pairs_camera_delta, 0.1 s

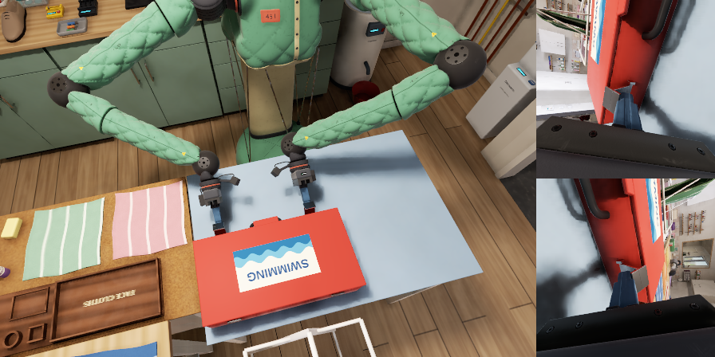R -157 155 993, 22 97 -3, 8 -5 -100, 0. L 131 91 1019, 22 98 -3, -8 5 100, 0. Base. Camera 1836, -3 -49 -87

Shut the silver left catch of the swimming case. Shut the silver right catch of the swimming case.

R: position x=+0 y=+2 z=-2 rotation rx=-1.9 ry=+0.5 rz=-0.2 | L: position x=+1 y=+1 z=-3 rotation rx=-1.9 ry=+0.4 rz=-0.2 | base forward=+0 left=+0 turn_left=+0.0
